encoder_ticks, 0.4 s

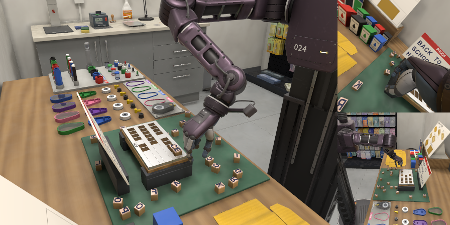R joints 93 27 -127 118 35 -73 124, 468 -68 91, 2 3 -100, 98 -21 2, 15, tips 13 20 104, 13 59 106, 5 37 60, -8 33 53, -18 33 49. Torso joints 744. Base. Camera 867 297 491, -57 -68 -46, -77 64 0
3108,2357,602,3392,2451,1221,3461,15,13,20,104,13,59,106,5,37,60,-8,33,53,-18,33,49,744,0,0,2048

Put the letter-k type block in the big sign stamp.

3017,2294,628,3360,2372,1226,3547,15,12,20,105,13,59,106,5,37,62,-8,33,55,-18,33,49,747,0,0,2048
